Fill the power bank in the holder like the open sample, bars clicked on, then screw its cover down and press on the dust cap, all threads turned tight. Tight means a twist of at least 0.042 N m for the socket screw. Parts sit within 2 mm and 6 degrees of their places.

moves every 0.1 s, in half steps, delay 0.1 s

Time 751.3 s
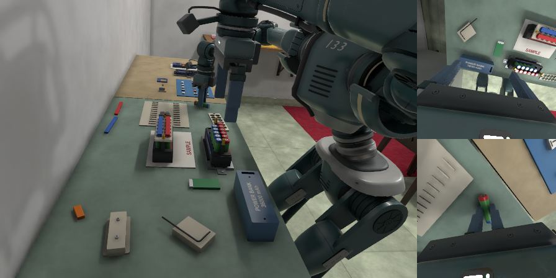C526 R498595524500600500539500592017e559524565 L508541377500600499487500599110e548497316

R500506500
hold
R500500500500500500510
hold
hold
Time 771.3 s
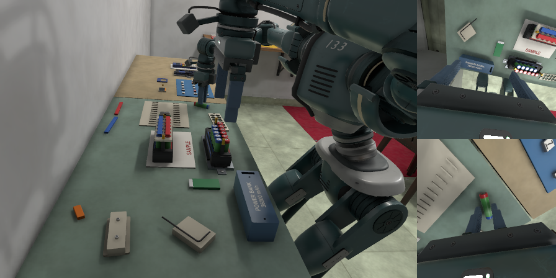C526 R498591523499600499539501592023e560524565 L508541377500600499487500599110e548497316

hold
hold
hold
hold
R502508500
R502516500
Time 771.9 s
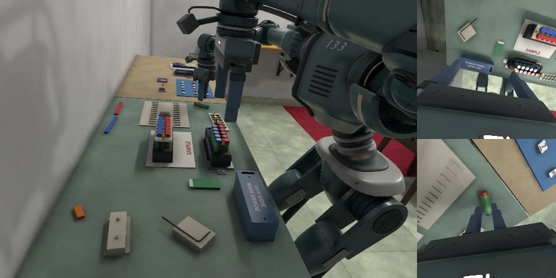C526 R498589523499600499539501592023e561524565 L508541377500600499487500599110e548497316

R500524500
R498528500
R500526500
R502520500
R500510500
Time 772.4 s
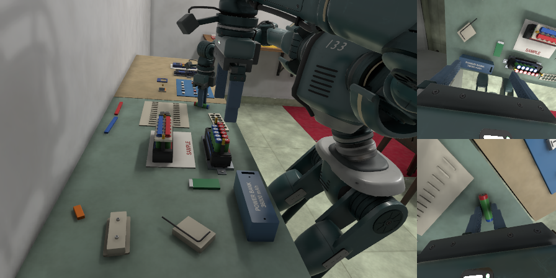C526 R498595523500600499539501592023e560524565 L508541377500600499487500599110e548497316

hold
hold
R500500500502500498488
hold
R500500500500500500500
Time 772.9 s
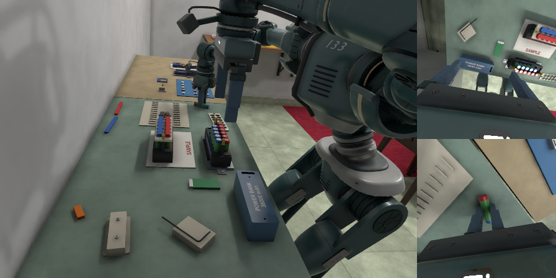C526 R498596523500600500539500592018e559525565 L508541377500600499487500599110e548497316

hold
R500500500500500500493
R500500500500500500500
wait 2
R500486500
R500474500
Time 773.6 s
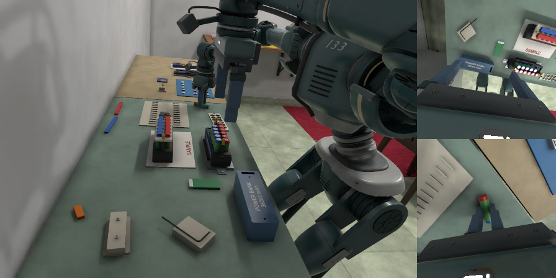C526 R498596523500600500539500592017e559525565 L508541377500600499487500599110e548497316

R500476498
R502488498
R500506500
R500520500
R500518500
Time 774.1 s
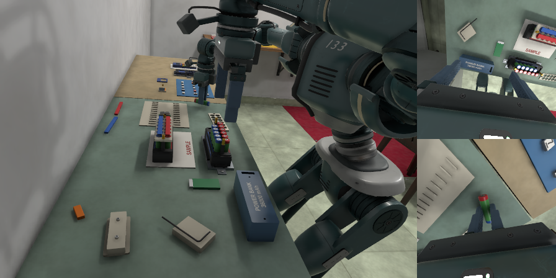C526 R498593523500600500539500592017e560524565 L508541377500600499487500599110e548497316

hold
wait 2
R500500500
R500504500
R500506500
R500506500
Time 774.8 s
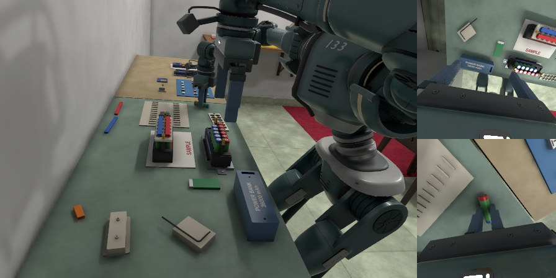C526 R498595523500600500539500592017e559524565 L508541377500600499487500599110e548497316

R500506500
hold
R500500500500500500510
hold
hold
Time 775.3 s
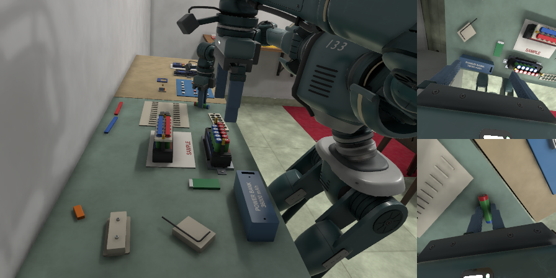C526 R498596523500600500539500592024e559525565 L508541377500600499487500599110e548497316

hold
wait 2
R500488500
R502474500
R504468499503500507500
R509470496507500516500
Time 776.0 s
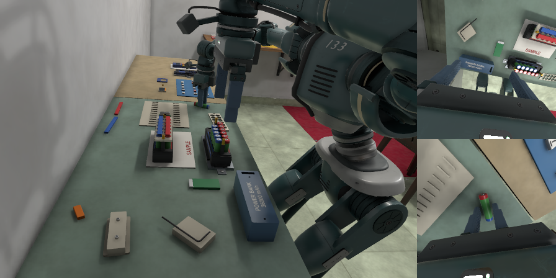C526 R498594523500600500539500592027e560524565 L508541377500600499487500599110e548497316

R518482492514500530500
R525492489518500541500
R523496491513500536500e552510505 Le500500500
R514496493509500525500
hold
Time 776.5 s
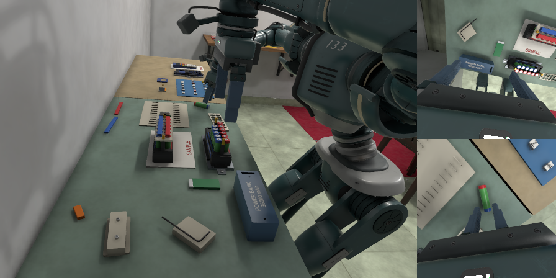C526 R503589521473596511539500592027e572525567 L508541377500600500487500599110e548497316

R504502499502500502500
hold
hold
hold
R498508500
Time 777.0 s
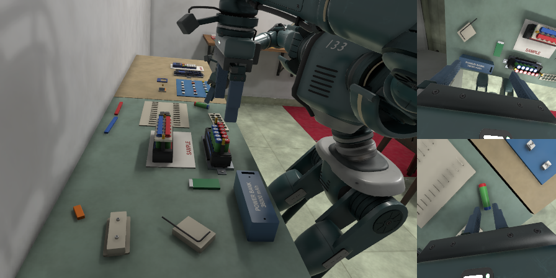C526 R504589521468594513539500592027e574526567 L508541377500600499487500599110e548497316

R498516500
R500524500
R502528500
R500526500
R500518500
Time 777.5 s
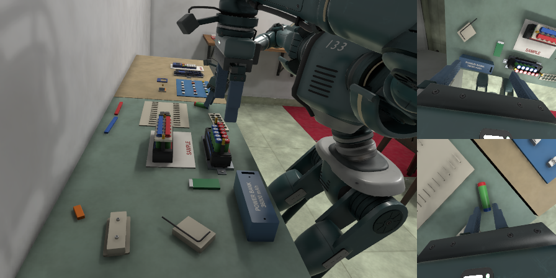C526 R504594521468594513539500592027e572525567 L508541377500600499487500599110e548497316

R500510500500500502500
hold
hold
hold
R500500500500500500484
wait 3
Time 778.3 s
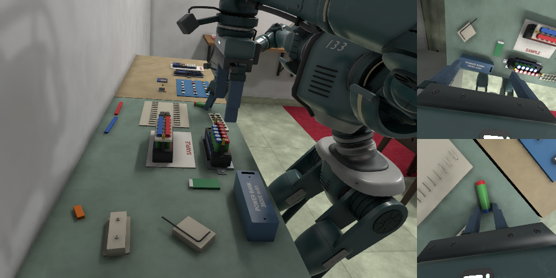C526 R504596521468594513539501592027e572525567 L508541377500600499487500599110e548497316

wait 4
R500500500500500500493
hold
hold
R500486500
R500472498498500498500
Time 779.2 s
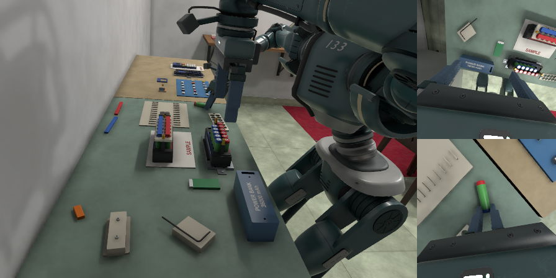C526 R504596521468594513539501592017e572525567 L508541377500600499487500599110e548497316

R500458490497498493500
R499452475495498487500
R501460451490498473500
R502472427484496460500
R503476402481494449500
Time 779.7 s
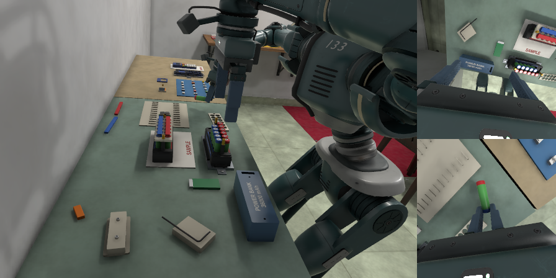C526 R504586515479597508538501593017e566525566 L508541377500600499487501599110e548497316

R507472385477492439500e361474453 Le500500500
R509468377476492433500e361472434
R507466377476492431500
R507466377476492431500
R505464376476494431500
